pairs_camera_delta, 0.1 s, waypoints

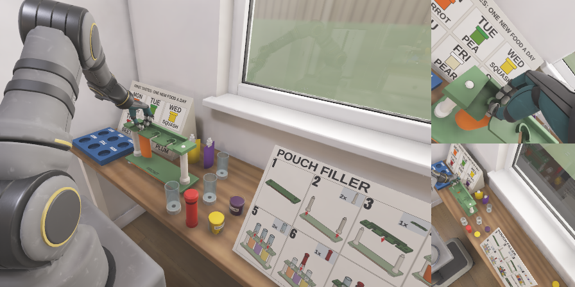R -276 -73 806, 0 83 56, 63 -43 65, 16, tips 13 25 105, 18 53 106, 3 53 105. Base. Camera 532, 4 -86 -51

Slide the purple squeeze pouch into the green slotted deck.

position x=+15 y=-33 z=-20 rotation rx=+0.0 ry=-8.6 rz=-5.2 grip=+8 thumb thumb_x=+0 thumb_y=-4 thumb_z=+0 index index_x=+0 index_y=+4 index_z=+0 middle middle_x=+0 middle_y=+4 middle_z=+1 | base forward=+0 left=+1 turn_left=+0.0
